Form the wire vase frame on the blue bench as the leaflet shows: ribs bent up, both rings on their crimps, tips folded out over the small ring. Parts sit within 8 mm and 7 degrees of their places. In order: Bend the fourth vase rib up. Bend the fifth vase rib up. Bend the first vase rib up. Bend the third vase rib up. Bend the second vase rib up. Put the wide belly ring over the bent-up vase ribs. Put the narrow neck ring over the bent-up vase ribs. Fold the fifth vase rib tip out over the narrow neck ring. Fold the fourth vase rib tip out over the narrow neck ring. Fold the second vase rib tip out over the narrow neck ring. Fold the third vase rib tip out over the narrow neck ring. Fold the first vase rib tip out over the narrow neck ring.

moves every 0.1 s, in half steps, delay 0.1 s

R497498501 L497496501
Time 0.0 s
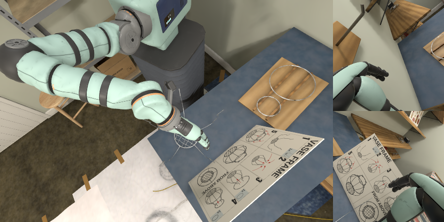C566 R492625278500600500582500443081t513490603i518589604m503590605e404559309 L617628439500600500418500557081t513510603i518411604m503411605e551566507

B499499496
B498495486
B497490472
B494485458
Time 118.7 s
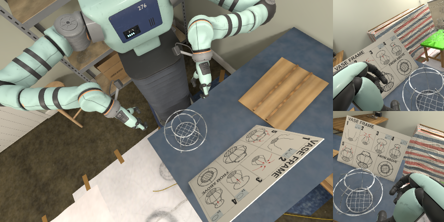C566 R446643300532589534548516414022t514515591i514564591m505536562e346589308 L498640322470593479456506590023t514485591i514436592m506463562e560625389

R496498500 L497498501
hold
hold
R500502496
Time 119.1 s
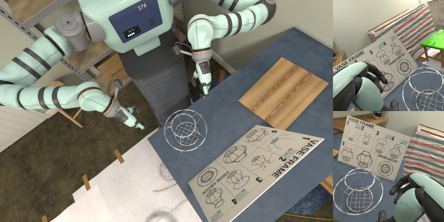C566 R445642301532589534548516414022t514515591i514564591m505536562e346589309 L498640322470593479456506590023t513485591i514436592m506463562e560625389

hold
Rt500501500 Li500501500
R505506496498500499500t500505500i500495500 L495506493t500496500i500505500
R516514493496500500500 L489516482i500505500
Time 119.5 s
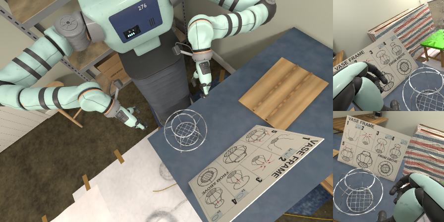C566 R446643301532589534548516414022t514515591i514564591m505536562e346589308 L498640322470593479456506590023t513485591i514436592m506463562e560625389

R522520489495500502500i501495500 L487522474i501505500
R525522489495500502500i501495500e538510478 L488524473t501497500i501505500
R524522490495500502500t500502500i500495500 L490524473i501505500
R524520490496500500500i500495500 L489524475t500498500i500505500
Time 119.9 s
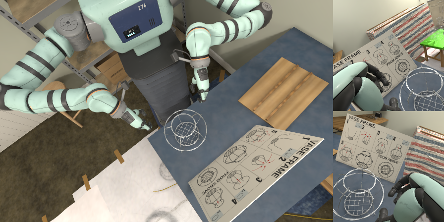C566 R450647300531590531548513413014t514520591i514557591m505536562e351591305 L496645318470593479456506590015t514481591i514442592m506463562e557629386

R523522492496500500500t501503500i501495500 L488524477t500497500i500505500
R522520489495500502500t501503500i501495500 L487524474t500497500i500505500
R522520489493500501500t501504500i501495500 L487524474t501496500i501505500
R524522490493500501500t500504500i500495500 L489524475500502500500t501496500i501505500
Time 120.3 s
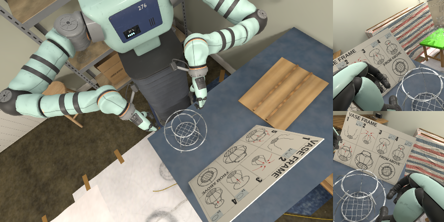C566 R456651298530591527548510413008t514523591i515551592m505536562e357595302 L494650313470593479456506590009t514477591i515449592m506463562e553633383

R521522491495500502500t500504500i500495500 L489524478t500496500i501505500
R518522492495500502500t500503500i500495500 L491524479t500497500i501505500
R516522493t500503500i501495500 L491524483t500497499i501505499
R510524494498500499500t500504500 L493526487t500496499i500503499
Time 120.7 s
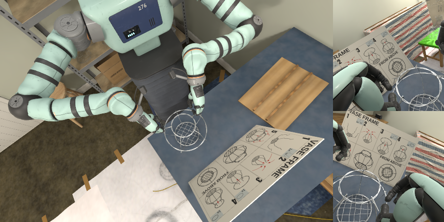C566 R461656297529593523548506413001t515527591i516545592m505536562e363600299 L492655308470593480457506590001t515473591i516455592m506463562e550636382

R506526494498500499500t500505500 L495526488t500496500
R505528496t500505500 L496528491t500496500
R499530497t500505499 L497528494t500496500
R493530496t500503499i500500499 L498524496t500495500
